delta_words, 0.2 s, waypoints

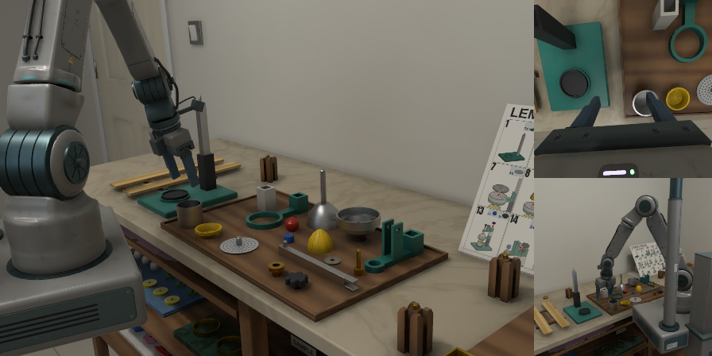R -214 380 1260, 19 97 14, 61 0 -79, 78. Camera 486, -2 30 95, 100 6 0

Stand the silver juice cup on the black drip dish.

R right 9 down 9 near 33 tipnear 5 tipleft 7
